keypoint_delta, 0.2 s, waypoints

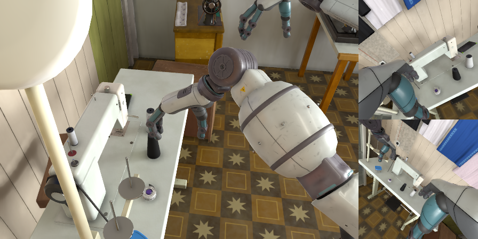R 286 446 923, 0 100 0, -100 0 -5, 119, tips 21 -14 152, 30 130 154, 6 130 155. L 3 563 577, 1 100 0, 100 -1 -10, 94, tips 22 -2 153, 30 -115 155, 6 -117 154. Camera 1661, 0 67 74, 100 0 0

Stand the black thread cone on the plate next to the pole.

R500500500500501500500501500 L482531543489501498507499502t500496500i500505500m500505500
